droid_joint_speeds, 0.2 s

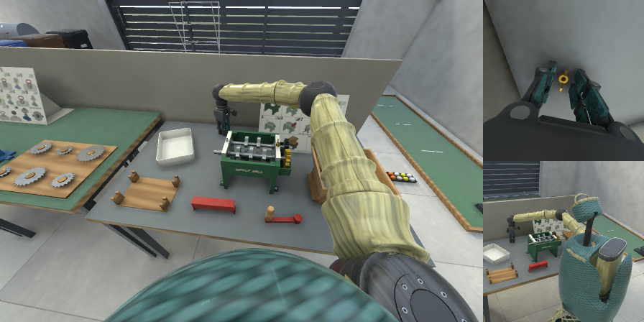R joints 99 28 68 67 -75 -77 172, 940 -194 20, -1 0 -100, -68 73 0, 34. Torso joints 511. Base. Head -19 46. Camera 127 -27 601, 66 -23 -72, -32 -95 0

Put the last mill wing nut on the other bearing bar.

[0.00, 0.00, 0.00, 0.00, 0.00, 0.00, -0.05, 1.00, 0.000, 0.000, 0.000, 0.00, 0.00, 0.00]
